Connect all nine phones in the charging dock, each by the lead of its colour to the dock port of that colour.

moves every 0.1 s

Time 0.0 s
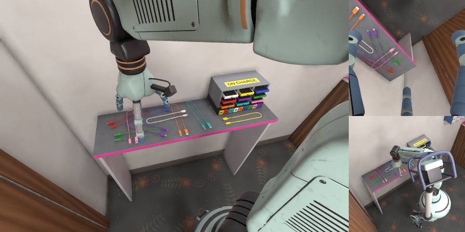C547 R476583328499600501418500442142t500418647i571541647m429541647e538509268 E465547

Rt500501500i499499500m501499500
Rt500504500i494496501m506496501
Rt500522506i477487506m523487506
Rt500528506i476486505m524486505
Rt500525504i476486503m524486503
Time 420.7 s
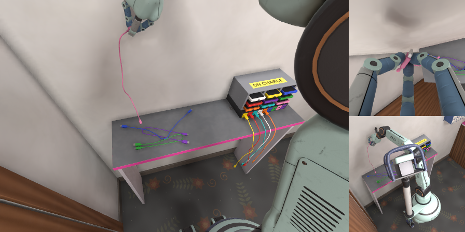C550 R467548379447573543561568460006t500489647i509507647m492508647e538513275 E485550

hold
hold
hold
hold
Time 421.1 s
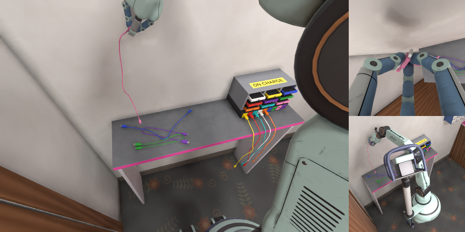C550 R467548379447573543561568460006t500489647i509507647m492508647e538513275 E485550

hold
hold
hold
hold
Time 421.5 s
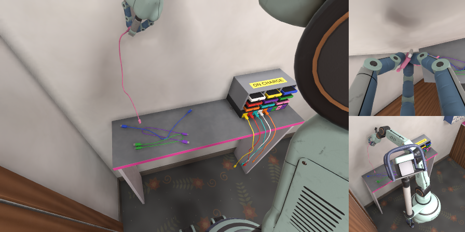C550 R467548379447573543561568460006t500489647i509507647m492508647e538513275 E485550

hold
R503512501
R506525503
R511534504499501500500
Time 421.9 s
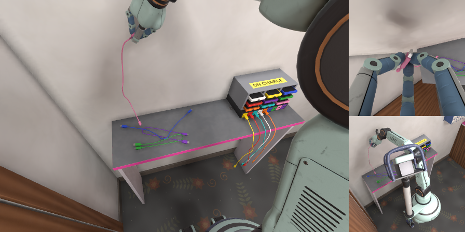C550 R468555380447573543561568459006t500489647i509507647m492508647e538513275 E485550

R516537504498501500500
R520538504497502501500
R522537504496502501500
R524536503496502501500
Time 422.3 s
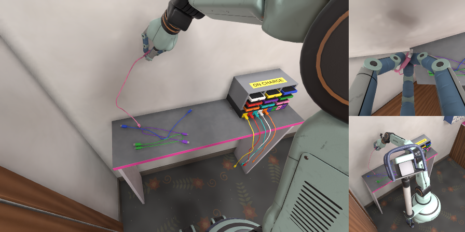C550 R477572382447574541559567455006t500489647i509507647m492508647e539513276 E485550

R525536503496503501500
R525536503496503501500
R525535502496503501500
R525535501496503501500
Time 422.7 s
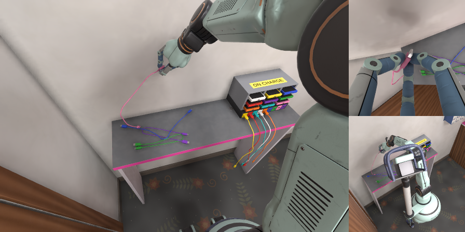C550 R488588383447576539555565448006t500489647i509507647m492508647e541514279 E485550

R525535501495503502500
R526535500495503502500
R526535500495503502500
R526535499495504502500
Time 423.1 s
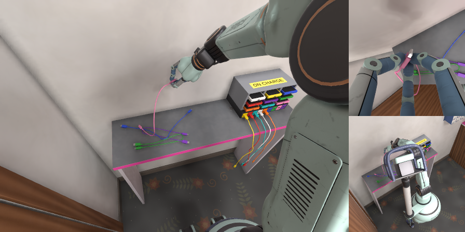C550 R499603383446576535551563441006t500489647i509507647m492508647e542516284 E485550

R526535499495504502500
R526534499496503502500
R526534499496503502500
R526534498495503502500
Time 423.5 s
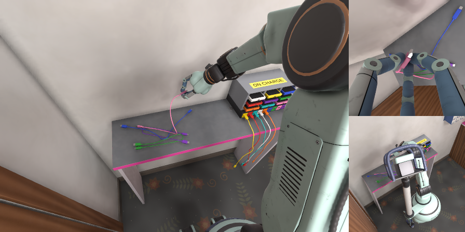C550 R511619383445577533545560434006t500489647i509507647m492508647e545519291 E485550

R526534497495503503500
R527533497496503503500
R528533497496503502500
R529532496496504502500
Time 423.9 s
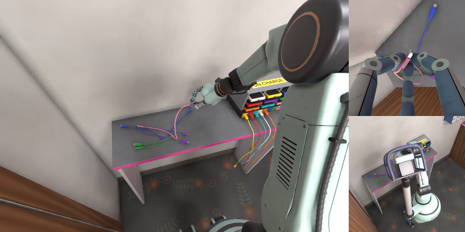C550 R523633382443577530540558429006t500489647i509507647m492508647e550525300 E485550

R530531495496503503500
R530530493497503503500
R531530493497503502500
R531529493497502502500
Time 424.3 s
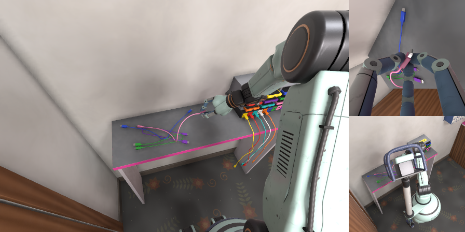C550 R536647379441576529534556424006t500489647i509507647m492508647e557531308 E485550

R531529494497502502500
R531528495498502502500
R530526497499502501500
R524521498499501500500
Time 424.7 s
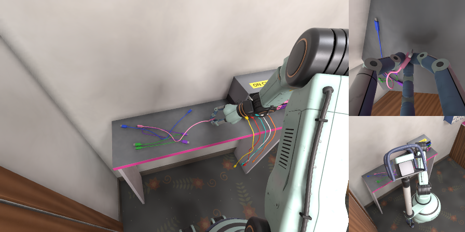C550 R549658377440575529530554422006t500489647i509507647m492508647e566539314 E485550

R518516499
R510508500
hold
R500500500
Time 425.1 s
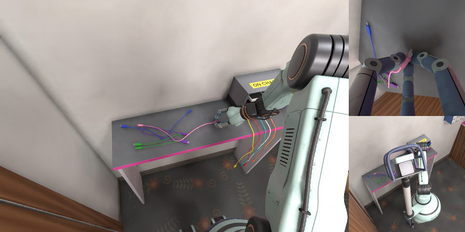C550 R553661377440575528531554422006t500489647i509507647m492508647e570543316 E485550

hold
hold
R500503500
R500504500
R500503500
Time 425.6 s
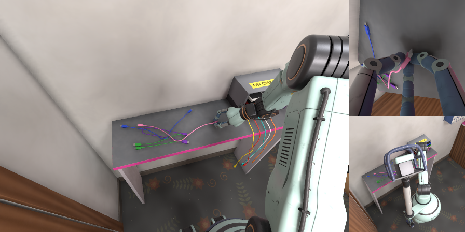C550 R553662377440575528531554422006t500489647i509507647m492508647e570543317 E485550

hold
hold
hold
Rt500491498i506503500m494503500
Ri507504499m493504499
